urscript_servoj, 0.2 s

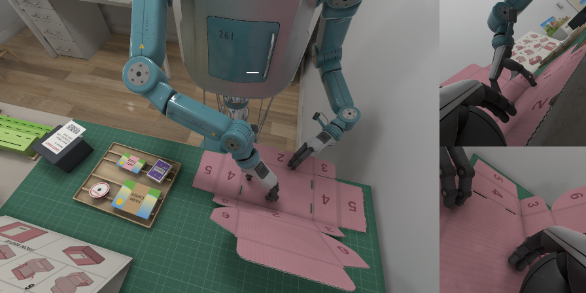R joints 62 3 -89 74 44 -46 25, 449 125 17, 1 1 -100, 56 83 1, 66, tips 14 5 124, 21 85 125, 4 86 125. L joints -25 14 18 108 93 -53 -85, 331 249 2, 43 -38 -82, -62 54 -57, 71, tips 16 -3 124, 21 -89 125, 4 -90 126. Torso joints 378. Base. Camera 688 26 630, -51 -7 -86, -16 99 1
servoj([1.0893, 0.0498, -1.5581, 1.3000, 0.7744, -0.7980, 0.4326]) # right
rq_move(80) # right
set_thumb([0.014, 0.005, 0.124]) # right
set_index([0.021, 0.085, 0.125]) # right
set_middle([0.004, 0.086, 0.125]) # right
servoj([-0.4380, 0.2469, 0.3134, 1.8872, 1.6296, -0.9225, -1.4797]) # left
rq_move(65) # left
set_thumb([0.016, -0.003, 0.124]) # left
set_index([0.021, -0.089, 0.125]) # left
set_middle([0.004, -0.090, 0.126]) # left
set_torso([0.378])
set_base([0.000, 0.000, 0.0000])

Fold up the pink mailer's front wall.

servoj([1.0620, 0.0555, -1.5697, 1.2765, 0.7494, -0.7561, 0.4284]) # right
rq_move(90) # right
set_thumb([0.016, 0.010, 0.125]) # right
set_index([0.022, 0.086, 0.125]) # right
servoj([-0.4365, 0.2517, 0.3128, 1.8966, 1.6244, -0.9213, -1.4638]) # left
rq_move(69) # left
set_thumb([0.015, -0.005, 0.124]) # left
set_index([0.021, -0.090, 0.125]) # left
set_torso([0.377])
set_base([0.000, 0.000, 0.0001])
